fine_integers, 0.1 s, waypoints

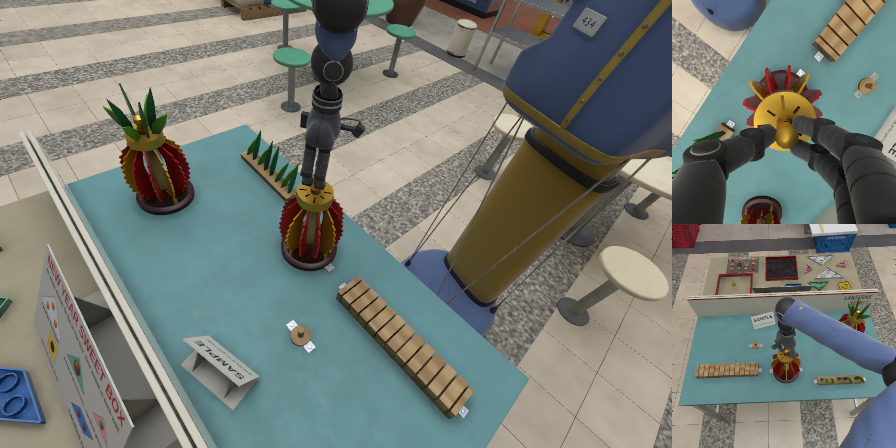R 784 -93 288, 2 3 -100, 62 79 3, 15, tips 0 -19 176, 15 19 178, -15 18 177. Base. Camera 1063 436 813, -37 -54 -76, -90 43 13
78407,-9347,28805,10233,29555,488,1539,0,-1940,17635,1517,1870,17768,-1517,1828,17732,0,0,0

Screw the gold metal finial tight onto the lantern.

78418,-9186,28972,15562,27096,427,84,0,-562,17022,1517,808,17375,-1517,1044,17444,3,8,4
